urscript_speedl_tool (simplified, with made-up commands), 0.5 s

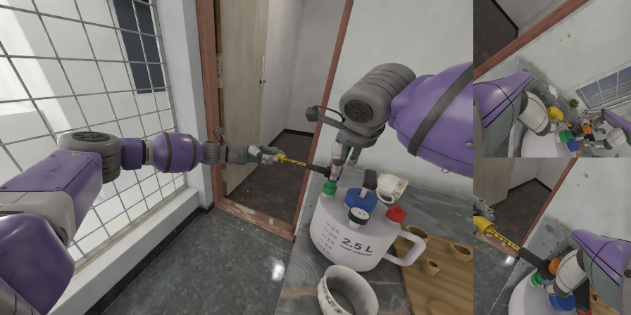R 254 228 350, 0 100 0, 57 0 82, 35, tips 15 22 124, 24 73 125, 6 72 125, -10 40 66. L 132 237 445, 80 -1 -60, -59 -18 -79, 18, tips 15 -30 124, 24 -64 125, 7 -64 124, -10 -40 65. Base. Head 40 28. Camera 447, 0 47 88, 100 0 0

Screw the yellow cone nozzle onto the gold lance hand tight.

right: speedl(in_tool([0.000, 0.000, 0.000, 0.00, 0.00, 0.00]), a=5)
right: rq_move(160)
right: set_thumb([0.000, 0.000, 0.000])
right: set_index([0.000, 0.000, 0.000])
right: set_middle([0.000, 0.000, 0.000])
right: set_ring([0.000, 0.000, 0.000])
left: speedl(in_tool([0.003, -0.004, 0.002, 0.00, 0.00, 1.86]), a=5)
left: rq_move(250)
left: set_thumb([0.001, -0.012, -0.003])
left: set_index([-0.001, 0.006, -0.001])
left: set_middle([-0.002, 0.007, -0.001])
left: set_ring([0.000, -0.001, -0.008])
set_base([0.000, 0.000, 0.000])
set_head([0.00, 0.00])
